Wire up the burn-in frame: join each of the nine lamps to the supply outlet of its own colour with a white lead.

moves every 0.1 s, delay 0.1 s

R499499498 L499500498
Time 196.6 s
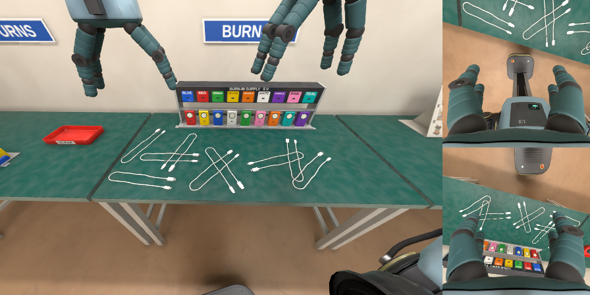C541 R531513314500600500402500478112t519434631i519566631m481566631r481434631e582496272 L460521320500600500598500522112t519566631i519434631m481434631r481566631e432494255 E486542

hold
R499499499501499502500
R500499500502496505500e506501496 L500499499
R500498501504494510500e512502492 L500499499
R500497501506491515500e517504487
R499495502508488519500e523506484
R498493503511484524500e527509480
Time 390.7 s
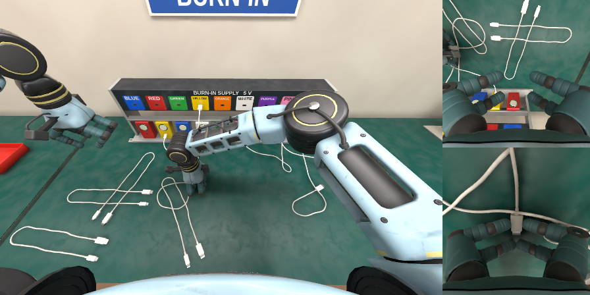C549 R479629314513599500503500600014t519486609i519516609m481507609r481493609e541543300 L413575319500600500400500501034t519525610i519475609m481475609r481525610e375537255 E500550

Rm500495499r500505499
Rm500494499r500506499
Rt500501500i500499500m500497498r500503498
Rt500503498i500496498m500495495r500505495
Rt500505497i500493496m500492492r500508492
Ri500492495m500491492r500509492
Ri500493496
Rm500492494r500508494
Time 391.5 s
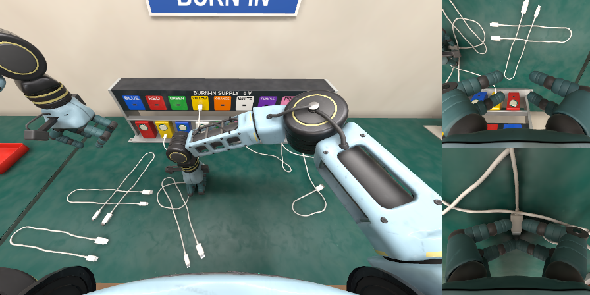C549 R480629314513599500503500600011t519487608i519514608m481505610r481494610e541543300 L413575319500600500400500501034t519525610i519475609m481475609r481525610e375537255 E500550

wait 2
R502497499
R504493499
R508488499
R514484499
R523485499
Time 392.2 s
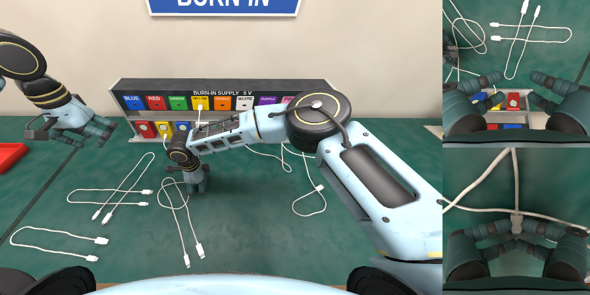C549 R481627313513599500503500600011t519487608i519514608m481505610r481494610e544541301 L413575319500600500400500501034t519525610i519475609m481475609r481525610e375537255 E500550

R532488499e529483502
R539493499e534485502
R543499498500500500500
R541504498500500500500
R537509498
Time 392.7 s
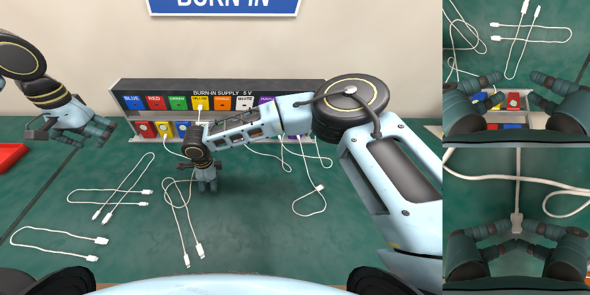C549 R492624313512599500502500600011t519487608i519514608m481505610r481494610e553537301 L413575319500600500400500501034t519525610i519475609m481475609r481525610e375537255 E500550

R527512499
R517514499
R508511499
hold
hold
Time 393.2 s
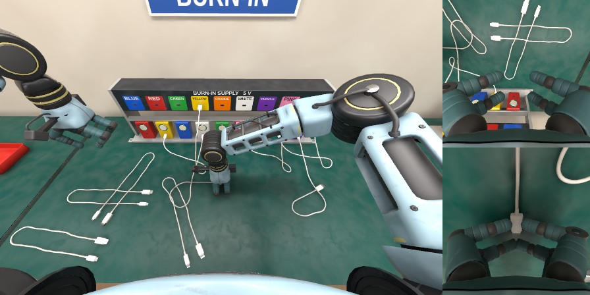C549 R502629313512599500502500600011t519487608i519514608m481505610r481494610e561538301 L413575319500600500400500501034t519525610i519475609m481475609r481525610e375537255 E500550

hold
hold
Rt500503498i500495497m500494495r500506495
Rt500501499i500498499m500498498r500502498
Rt500499500i500501500m500501500r500499500
Rt500497500i500503500m500503500r500497500
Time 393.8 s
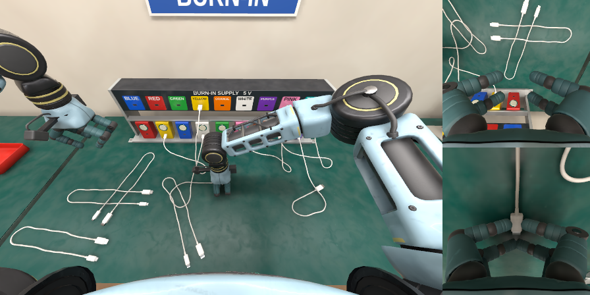C549 R502629313512599500502500600011t519487608i519515608m481506610r481494610e561538301 L413575319500600500400500501034t519525610i519475609m481475609r481525610e375537255 E500550

Rt500495500i500505500m500505500r500495500
Rt500487502i500513503m500518500r500482500
Rt500490502i500509502
Rt500494500i500505500m500513499r500487499
Rt500499500
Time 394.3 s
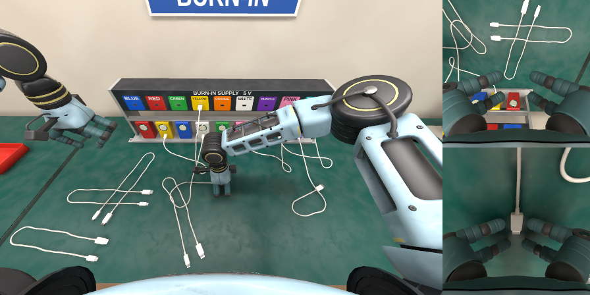C549 R502629313512599500502500600033t519475610i519524610m481521610r481478610e561538301 L413575319500600500400500501034t519525610i519475609m481475609r481525610e375537255 E500550

hold
hold
hold
R501499499500500501500
R499492499500500504500
R496484499500500507500
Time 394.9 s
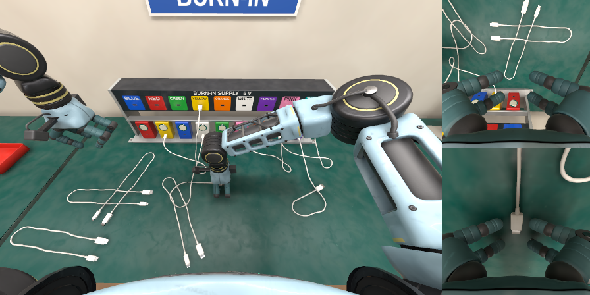C549 R502629313512599500502500600033t519475610i519525609m481525609r481475609e561538301 L413575319500600500400500501034t519525610i519475609m481475609r481525610e375537255 E500550

R486478500500500509500
R476477500500500510500e499494499
R469479500500500511500e493497500
R468484499500500510500e492498500
R473488499500500508500
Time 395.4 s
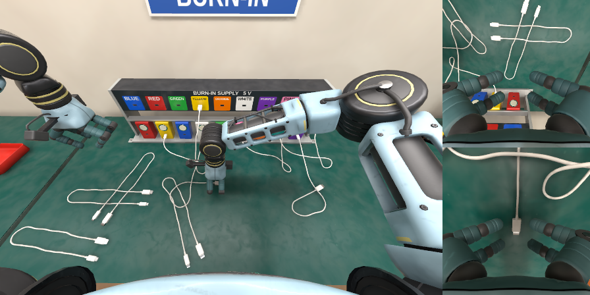C549 R493621313499600500502500600034t519475610i519525609m481525609r481475609e563536301 L413576319500600500400500501034t519525610i519475609m481475609r481525610e375537255 E500550

R479492499
R487495499
R493497500
hold
R499499499
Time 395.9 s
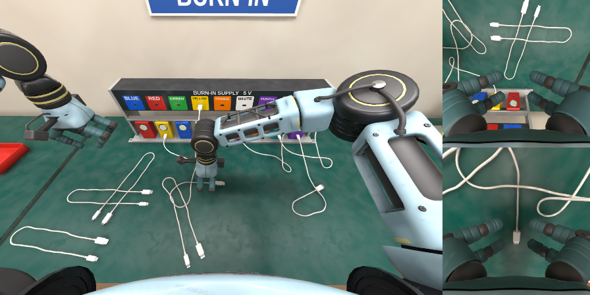C549 R487619313495600500502500600034t519475610i519525609m481525609r481475609e560536301 L413575319500600500400500501034t519525610i519475609m481475609r481525610e375537255 E500550

hold
hold
R500509500501503502500t500504500i500495500m500495500r500505500
R499517501501505503500
R500523501501505504500t500504499i500495500
R500523501500504504500t500505500i500495500m500495500r500505500
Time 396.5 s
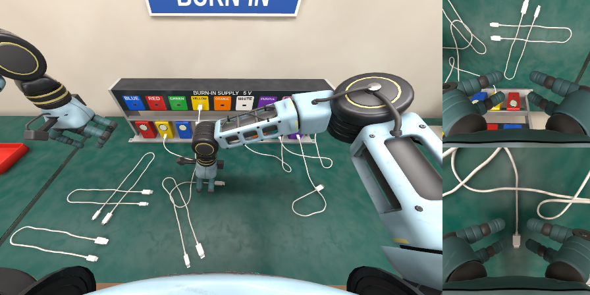C549 R486622314493600501505500600026t519478610i519521609m481521609r481479609e560537301 L413575319500600500400500501034t519525610i519475609m481475609r481525610e375537255 E500550

R501520500t500505497i500494496m500493496r500507496
R501516500t500503500i500497500m500497500r500503500
R501512499t500505497i500492496m500492496r500508496
R501508499t500499501i500501501m500501501r500499501
Rt500500501i500502501r500499501
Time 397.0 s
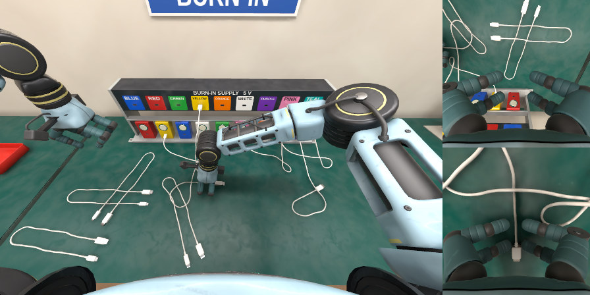C549 R486629314490600501508500600012t519485607i519513607m481513607r481486607e560542302 L413575319500600500400500501034t519525610i519475609m481475609r481525610e375537255 E500550

R501502499i500503502m500503502r500497502
Rt500500501i500502502
Rm500501501
hold
Rr500498502
Rt500505500i500495500m500496501r500504501
R501499499
R501499499t500505500i500495500m500496501r500504501
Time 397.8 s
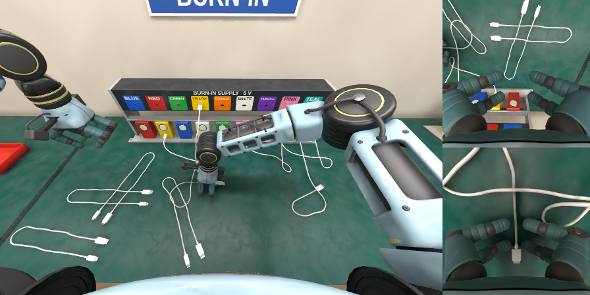C549 R486630314490600501508500600011t519487609i519514609m481514609r481486609e560542302 L413575319500600500400500501034t519525610i519475609m481475609r481525610e375537255 E500550

Rt500505500i500495500m500495501r500505501
R501499499t500505500i500495500m500495500r500505500
R501499499t500505500i500495500m500495500r500505500
Rt500505500i500495500m500495500r500505500
Rt500502499i500498499m500498499r500502499
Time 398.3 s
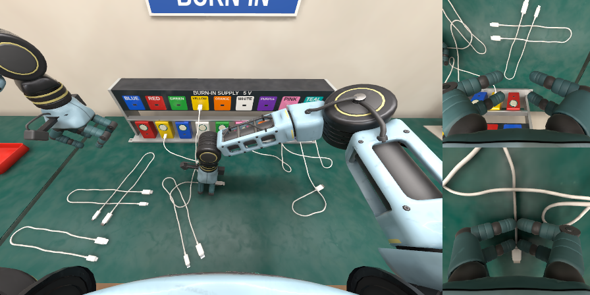C549 R486629314490600501508500600000t519494610i519508609m481508609r481492609e560542302 L413575319500600500400500501034t519525610i519475609m481475609r481525610e375537255 E500550

Rt500503498i500495497m500495497r500505497
Rt500503497
R501499499t500503498i500495497
R501496499
R501492499t500503498i500495497m500496498r500504498
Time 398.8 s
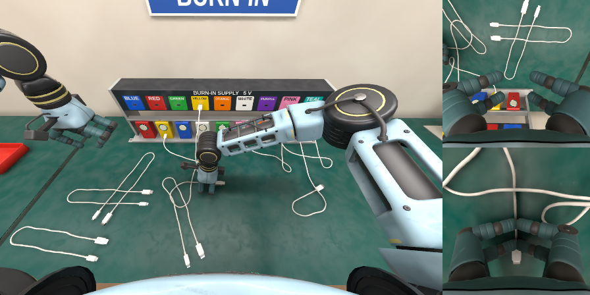C549 R486629314490600501508500600000t519495609i519507609m481506608r481494608e560542302 L413575319500600500400500501034t519525610i519475609m481475609r481525610e375537255 E500550

R501486499t500504498i500494496m500495497r500505497e501492499
R501482499t500504497e503487498
R501480499i500493495m500494496r500506496e503488498
R501481499t500505497m500493495r500507495
R501486499t500505496i500492494
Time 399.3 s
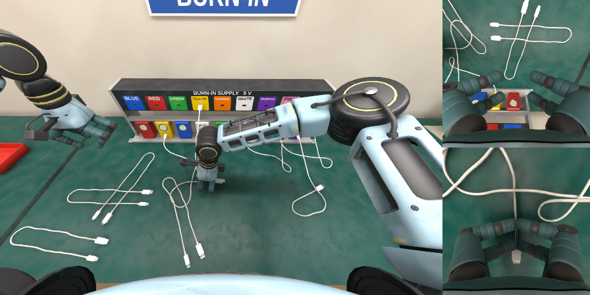C549 R486623314490599501508500600000t519495609i519506609m481506609r481494609e561538301 L413575319500600500400500501034t519525610i519475609m481475609r481525610e375537255 E500550

Rm500492494r500508494
Rt500506495i500491493r500508493
Ri500490493m500491493r500509493
Ri500490492r500509492
Rt500507495i500489492m500490492r500510492
R501498500i500489491m500489491r500511491
R502489500501499501500
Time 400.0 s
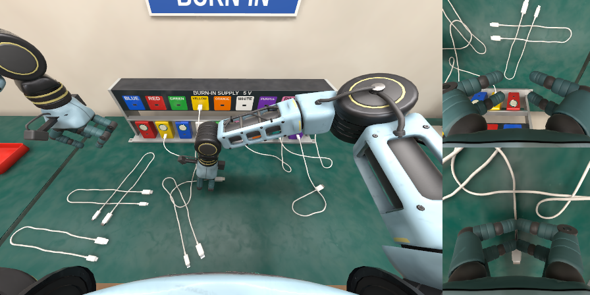C549 R486621314490600501508500600000t519496608i519506609m481506609r481495609e562537301 L413575319500600500400500501034t519525610i519475609m481475609r481525610e375537255 E500550

R504479502501496501500t500507494i500488490m500488490r500512490
R509468506500488502500t500508494
R516462511500480502500i500487489m500488489r500512489
R523459516500470501500t500508493m500487488r500513488
R528459521500464501500t500509493i500486488e527493494
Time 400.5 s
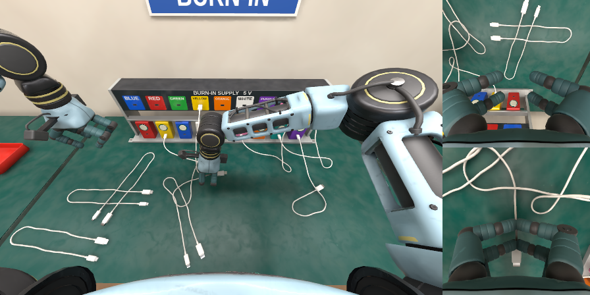C549 R489612316488599500495499600000t519496608i519506609m481505609r481495609e568534300 L413575319500600500400500501034t519525610i519475609m481475609r481525610e375537255 E500550

R531459524500459501500m500486487r500514487e525495494
R533460525499457501500t500509492i500485487e522496494
R534461525499456501500t500510492i500485486m500485486r500515486e518498495
R534462525499455501500i500484486e514499496
R534462524499455501500t500510491i500484485m500484485r500516485e509498497
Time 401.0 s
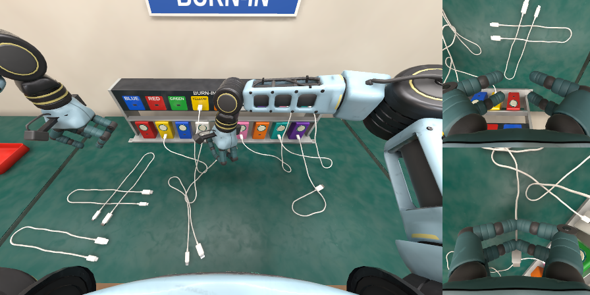C549 R501596325488599493444499583000t519496608i519506608m481505609r481495609e577532297 L413576319500600500400500501034t519525610i519475609m481475609r481525610e375537255 E500550

R534463524499455501500e505497498
R534463525499456501500t500511491i500483484m500483484r500517484
R533464527499456500500t500511490i500483483m500483483r500517483
R533469532499456500500i500482483
R531478538499459500500t500512490i500482482m500482482r500518482
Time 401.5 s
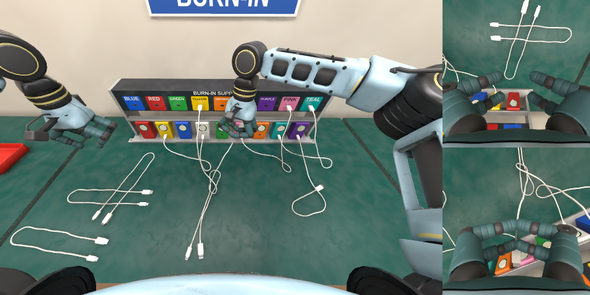C549 R514582335493599486407499537000t519496608i519505608m481505609r481495609e578531297 L413576319500600500400500501034t519525610i519475609m481475609r481525610e375537254 E500550

R524493540498468500500t500512489m500482481r500518481
R516506538499479499500i500481481
R508514531m500481480r500519480
R504514523t500513488i500481479m500481479r500519479
R502511514i500480479
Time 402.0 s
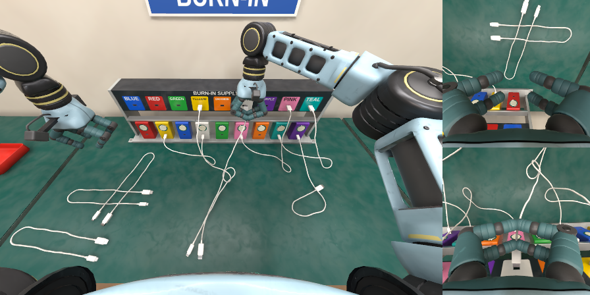C549 R522581349498598482400499502000t519496608i519505608m481505609r481495609e570535300 L413576319500600500400500501034t519525610i519475609m481475609r481525610e375537254 E500550

R501507508m500480478r500520478 L501499498
R501504503500500500500t500513487i500480478
Rt500514487m500480477r500520477
hold
hold
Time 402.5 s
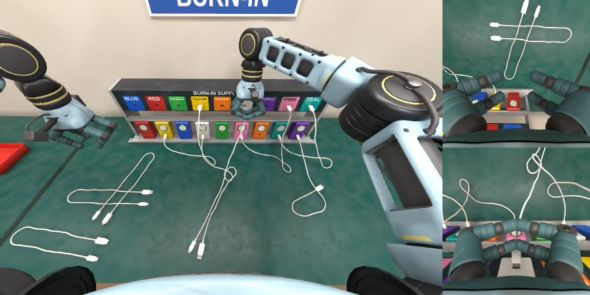C549 R522583353499598482400499502000t519496607i519505608m481505609r481495609e567536300 L413576318500600500400500501034t519525610i519475609m481475609r481525610e375537254 E500550

hold
R501499499i500479477
R501500499
R501502501
R501505503
R501505505499499499500
R501504506
R501503505
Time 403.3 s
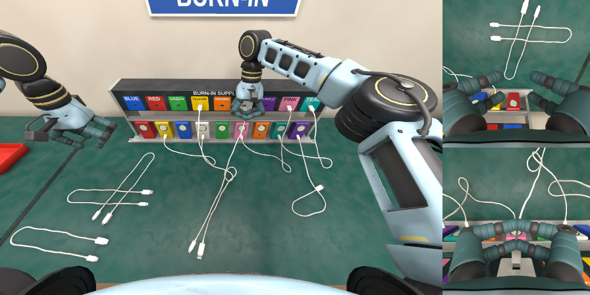C549 R522584354499598481400499501000t519496607i519505608m481505609r481495609e566537301 L413576318500600500400500501034t519525610i519475609m481475609r481525610e374537254 E500550

R501503504
R501502503
R501501503
R501500504
R501500505
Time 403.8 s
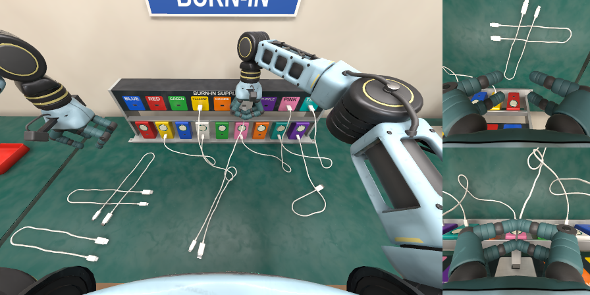C549 R522585356500598481400500501000t519496607i519505608m481505609r481495609e562538302 L413576319500600500400500501034t519525610i519475609m481475609r481525610e375537255 E500550

R501500506
R501499507
R502499509
R502499509
R502499509
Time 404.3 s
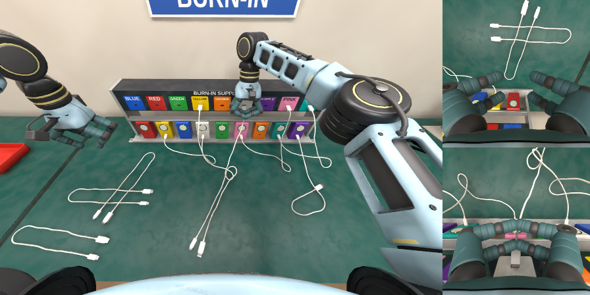C549 R522586358500598481400500500000t519496607i519505608m481505609r481495609e560538303 L413575319500600500400500501034t519525610i519475609m481475609r481525610e375537256 E500550

Rm500479476r500520476
hold
hold
Rr500521475
hold
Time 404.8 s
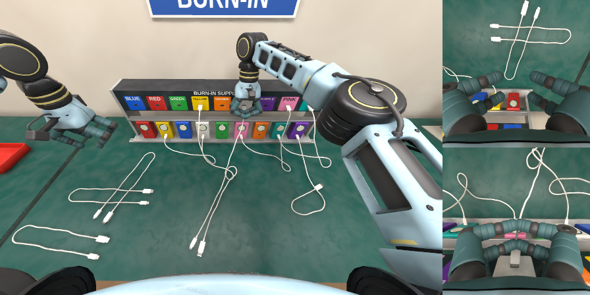C549 R522586359500598481400500500000t519496607i519505608m481505610r481495610e558539303 L413575319500600500400500501034t519525610i519475609m481475609r481525610e375537256 E500550

hold
R503498509m500479475
hold
R503498510
Rm500479474
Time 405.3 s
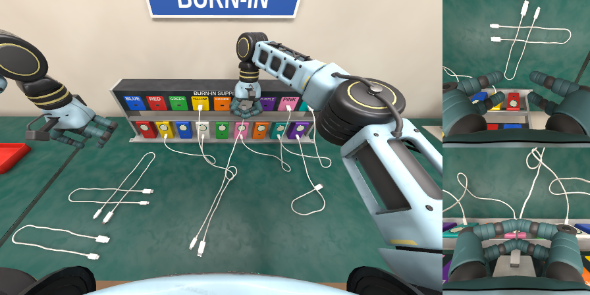C549 R522586359500598481400500500000t519496607i519505608m481505610r481495610e558539304 L413575319500600501400500501034t519525610i519475609m481475609r481525610e375537257 E500550

R503499511r500521474
hold
hold
hold
hold
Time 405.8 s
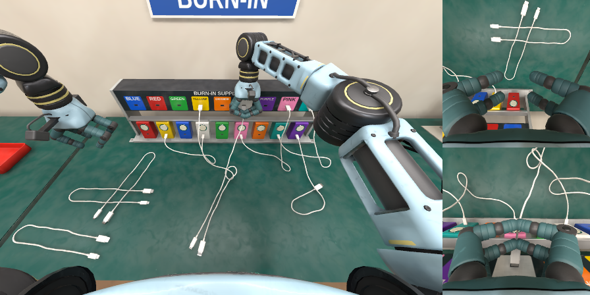C549 R522586359500598481400500500000t519496607i519505608m481505610r481495610e557539304 L413575319500600501400500501034t519525610i519475609m481475609r481525610e375537257 E500550

R503498506
R503498501
R503498497e515493498
R503498492e517493499
R503497489e517493498
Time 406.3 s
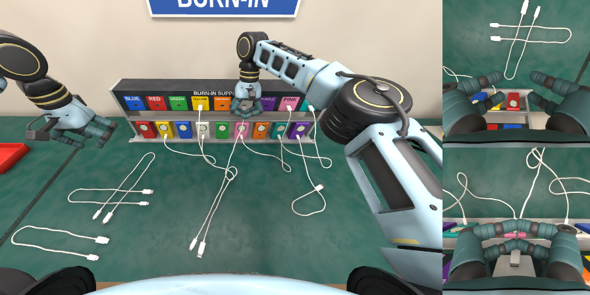C549 R522585357500598481400500500000t519496607i519505608m481505610r481496610e561537302 L413576319500600500400500501034t519525610i519475609m481475609r481525610e375537255 E500550

R502497486
R501496485
R501496486
hold
hold
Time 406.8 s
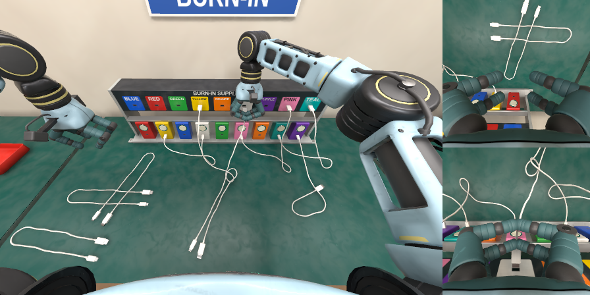C549 R522584353500598481400500501000t519496607i519505608m481505610r481496610e567536301 L413576318500600500400500501034t519525610i519475609m481475609r481525610e374537254 E500550

R501500498
hold
hold
hold
hold
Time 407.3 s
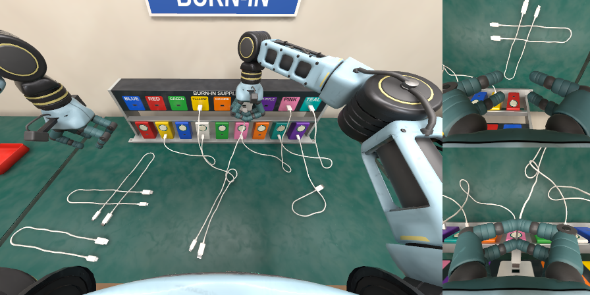C549 R522584352500598481400500501000t519496607i519505608m481505610r481496610e567536300 L413576318500600500400500501034t519525610i519475609m481475609r481525610e375537254 E500550

hold
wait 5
R501500502
R502500505499500500500
R502500506
R501501506
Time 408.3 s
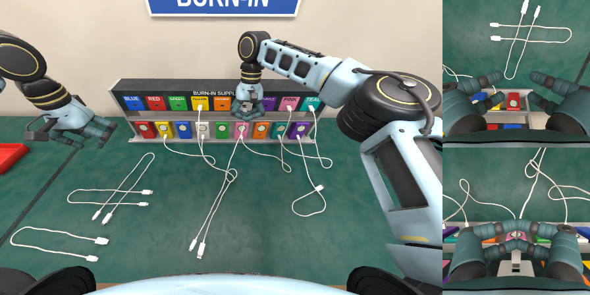C549 R522585353500598481400500501000t519496607i519505608m481505610r481496610e566536301 L413576318500600500400500501034t519525610i519475609m481475609r481525610e374537254 E500550

R501501505
R501502504500499500500
R502502504
R501501503
R501500503
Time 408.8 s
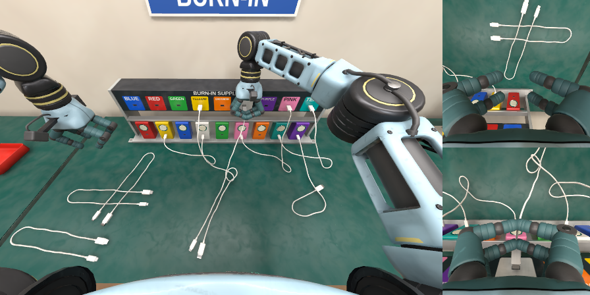C549 R522585356500598480400500500000t519496607i519505608m481505610r481496610e562537301 L413576318500600500400500501034t519525610i519475609m481475609r481525610e375537254 E500550

R501499504
R501499505
R502499506
R502499507
R502499508
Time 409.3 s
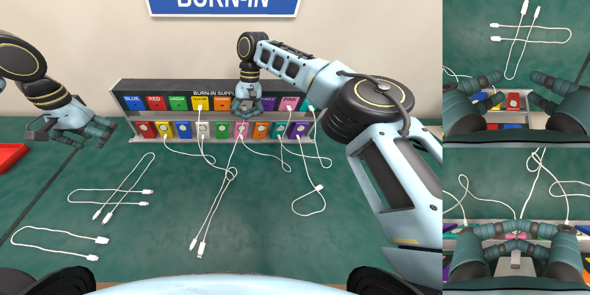C549 R522586357500598479400500500000t519496607i519505608m481505610r481495610e559538302 L413576319500600500400500501034t519525610i519475609m481475609r481525610e375537255 E500550

hold
hold
hold
hold
hold
R503498508
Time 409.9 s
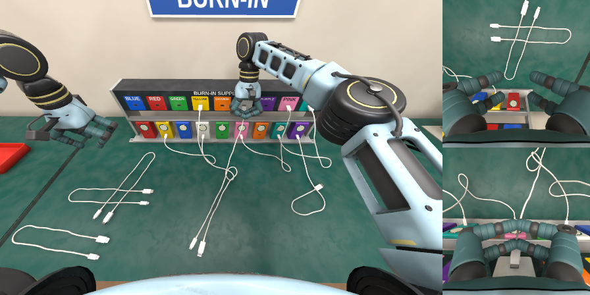C549 R522586358500598479400500499000t519496607i519505608m481505610r481496610e558538303 L413576319500600500400500501034t519525610i519475609m481475609r481525610e375537256 E500550

R503498509
R503498510
hold
hold
hold
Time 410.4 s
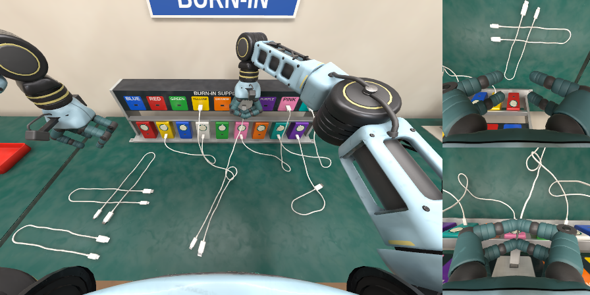C549 R522586359500598479400500499000t519496607i519505608m481505610r481495610e556539304 L413575319500600501400500501034t519525610i519475609m481475609r481525610e375537257 E500550

hold
hold
R504498505
R504498500
R504498496
R503498492
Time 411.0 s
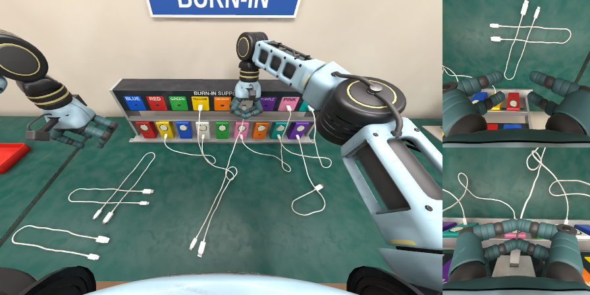C549 R522586358500598480400500500000t519496607i519505608m481505610r481496610e559538302 L413576319500600500400500501034t519525610i519475609m481475609r481525610e375537256 E500550

R503497489500501500500
R502497486
R502496485
R501496487
hold
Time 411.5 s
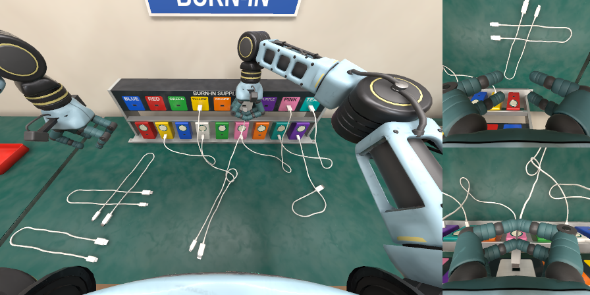C549 R522585353500598480400500500000t519496607i519505608m481505610r481496610e565537301 L413576318500600500400500501034t519525610i519475609m481475609r481525610e374537254 E500550

R501499496
hold
hold
hold
hold
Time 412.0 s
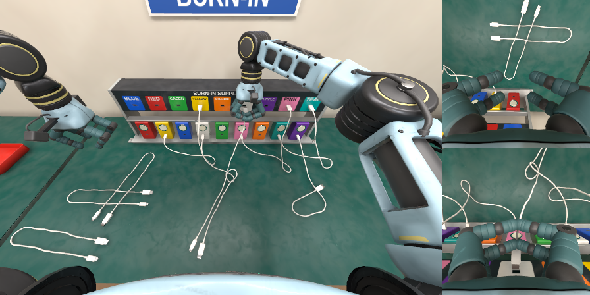C549 R522584352500598480400500500000t519496607i519505608m481505610r481496610e566537300 L413576318500600500400500501034t519525610i519475609m481475609r481525610e375537254 E500550

hold
R501500498
hold
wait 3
R501498489502500500500e511494497
R501496477504500500500
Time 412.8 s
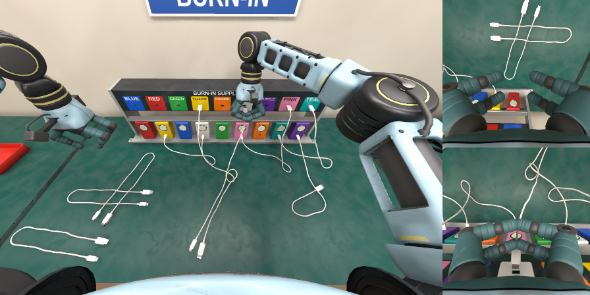C549 R522585352500598480400500500000t519496607i519505608m481505610r481496610e567536300 L413576318500600500400500501034t519525610i519475609m481475609r481525610e375537254 E500550

R501494462505500500500
R502493450506500500500
R502493439506500501500e545489483
R501495432506500501500e543490481
R500499427505500501500e539491480
